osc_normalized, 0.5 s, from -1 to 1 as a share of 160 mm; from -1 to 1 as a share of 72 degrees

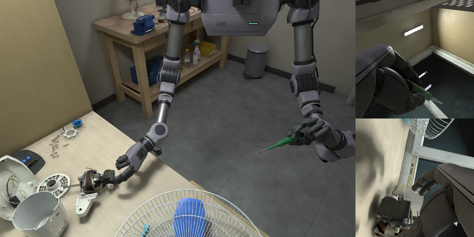R 514 -438 74, 27 -88 -39, 96 20 21, 80, tips 15 -1 124, 25 94 125, 5 94 125, -11 40 66, -27 38 59. L 496 155 283, 47 -88 -12, 24 26 -93, 9, tips 15 -33 124, 21 -57 125, 5 -56 125, -12 -43 56, -28 -40 50. Base. Camera 1029 -113 797, -75 -11 -65, -11 99 -4

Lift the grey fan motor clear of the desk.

[0.060, -0.199, -0.101, 0.000, 0.000, 0.000, -0.67, 0.000, 0.000, 0.000, 0.000, 0.000, 0.000, 0.000, 0.000, 0.000, 0.000, 0.000, 0.000, 0.000, 0.000, 0.000, 0.000, 0.000, 0.000, 0.000, 0.000, 0.000, 1.00, 0.000, 0.000, 0.000, 0.000, 0.000, 0.000, 0.000, 0.000, 0.000, 0.000, 0.000, 0.000, 0.000, 0.000, 0.000, 0.000, 0.000, 0.000]
